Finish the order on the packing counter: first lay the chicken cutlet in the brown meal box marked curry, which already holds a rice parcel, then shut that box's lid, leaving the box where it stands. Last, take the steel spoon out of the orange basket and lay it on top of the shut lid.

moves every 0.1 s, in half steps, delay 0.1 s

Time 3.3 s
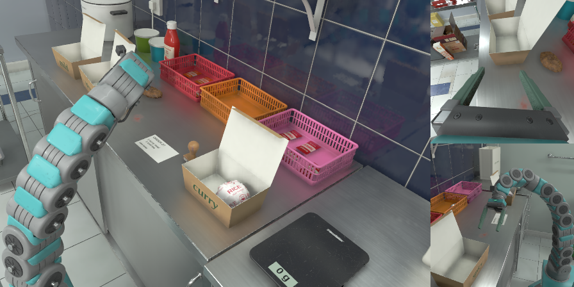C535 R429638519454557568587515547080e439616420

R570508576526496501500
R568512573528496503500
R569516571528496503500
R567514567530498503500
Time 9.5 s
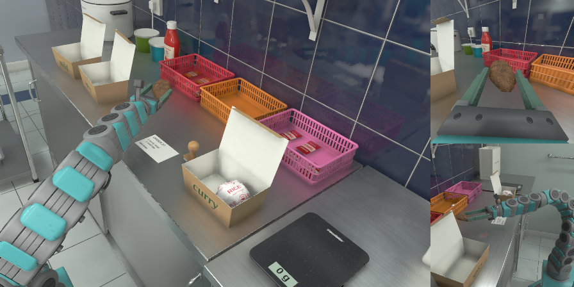C535 R466635516537503593592511463061e433627392

R529480433510538508500
R529482431508538508500
R532482427505538510500e421472484
R532482425505538510500e421476486
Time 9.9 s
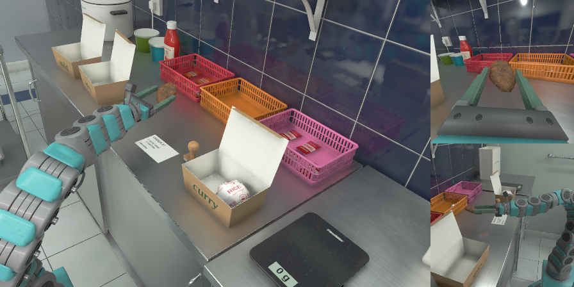C535 R471632503558501581580519443061e420623386

R534482422505538510500e428480488
R534480420505536510500e443482487
R534480416503538512500e465486484
R532484415501538514500e485488483
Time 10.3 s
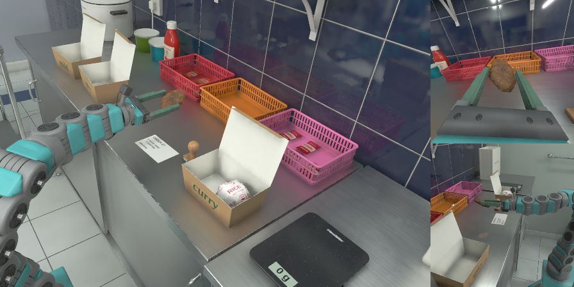C535 R478629485578504563560526424061e408620382

R534484418499536516500e499488486
R536482418499536516500
R534488420497536518500
R532492421497536518500
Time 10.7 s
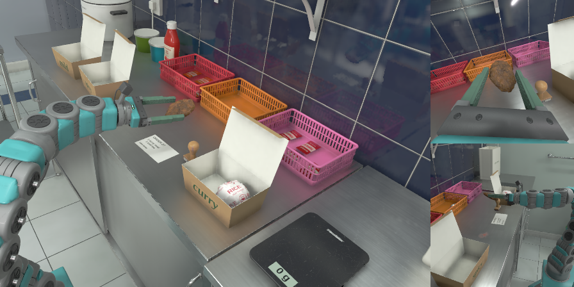C535 R486626466590515541535531412061e410618378

R534492426497536520500
R534494430495534520500
R535496432495534520500
R535500434493534520500
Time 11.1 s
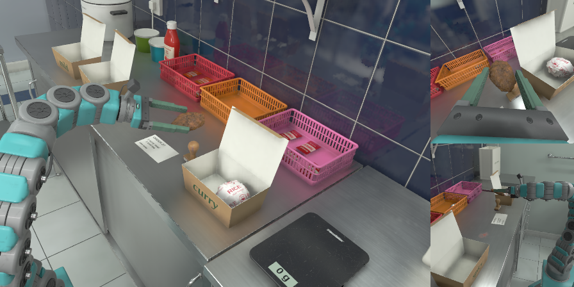C535 R493626450594530517508531405061e414615379

R537502440493534522500
R541504444495532522500
R545506448495532520500
R547510450495532520500e517488557
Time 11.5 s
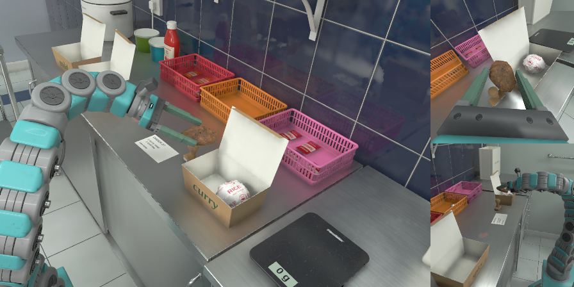C535 R501627437589546494480526405061e419612386

R550512454495532522500e517488563
R550514460495530520500e527492567
R542514468497524516500e525498555
R529512475498518510500e516500545
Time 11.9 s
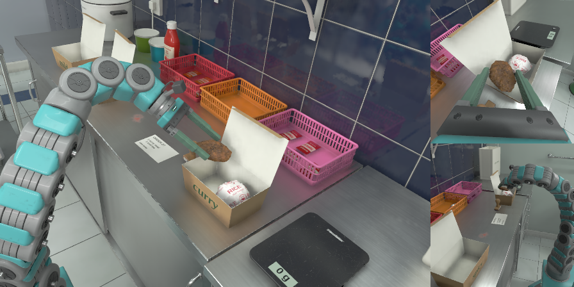C535 R511631427577559475457517411061e424610399

R517504485500510504500e507500526
Re501500512
hold
hold
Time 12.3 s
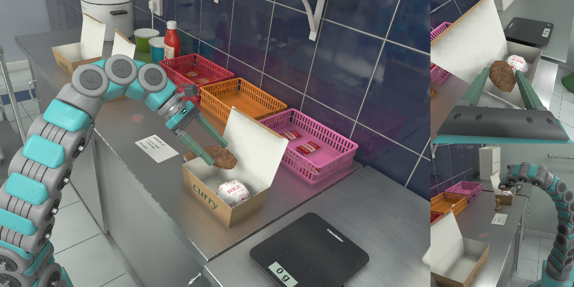C535 R513632426574561471453516413061e425610402

hold
hold
R502498500
hold
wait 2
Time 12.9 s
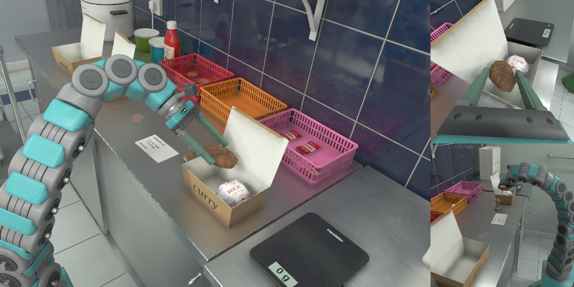C535 R513632426574560471453516413061e425610402

R498504496502504504500
R496508496503510510500
R496510498503512512500
R496510500503512512500
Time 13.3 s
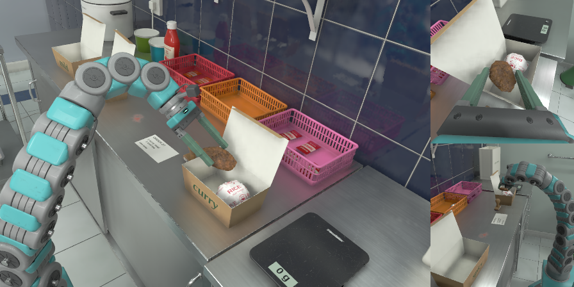C535 R512633426569565469447515416061e427610406

R496512498503512512500
R496510498503510512500
R496516496503510510500
R498526496506510508500
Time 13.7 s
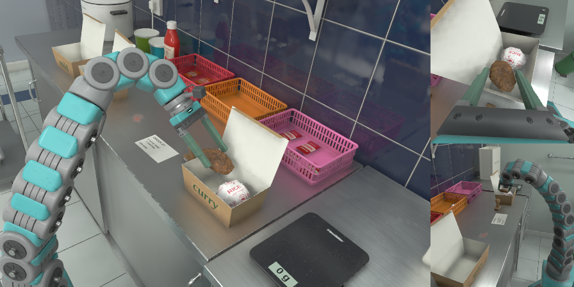C535 R512638426559573465439512422061e430611413

R498532498508508508500
R498534498508506506500
R500534498508506504500
R500530496508504502500
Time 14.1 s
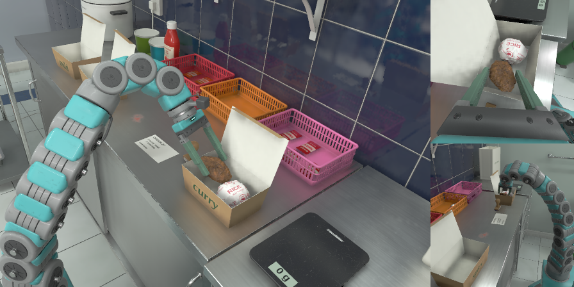C535 R512644426555577467435514425061e433612411

R500526496506504502500
R498524496506504502500e503498488
R498522498506502502500e499496490
R498518496506502502509e500500490
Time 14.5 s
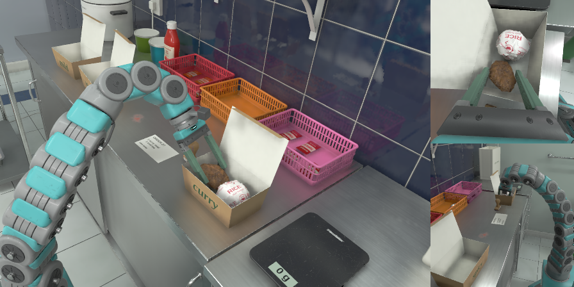C535 R511650425553579468433516428061e434612407

R500510498e502500494
hold
hold
hold
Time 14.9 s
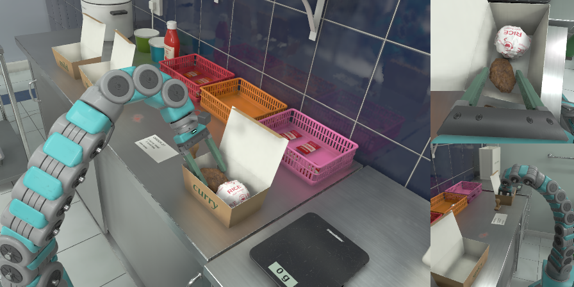C535 R511652425552580469433517428069e434612407

hold
R500494498
R500474498496498498500
R500450498490494496500
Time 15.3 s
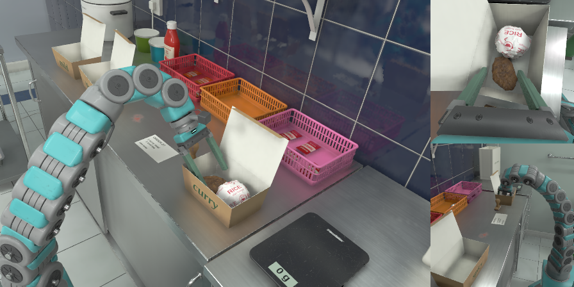C535 R512649425553579469433516427070e433612408

R498434498486492493500
R498430498484490491497
R500436498484490491500
R500446498488494491500
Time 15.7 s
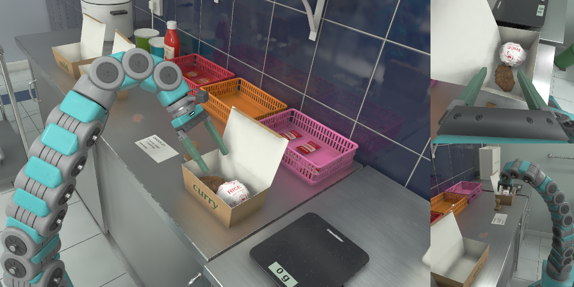C535 R511635426559573465439512421070e429610416

R500468496492496496500
hold
R500498496500500500497
hold
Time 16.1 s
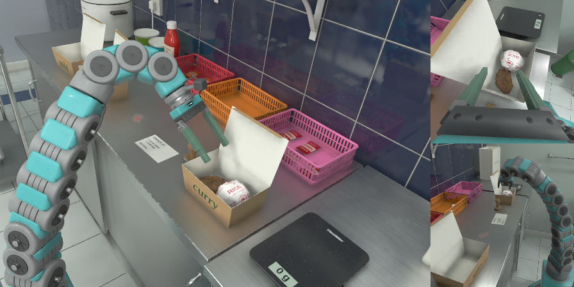C535 R512631426561571464441510420064e428610418

R498498498500500498497
hold
R500498496500500500497
hold
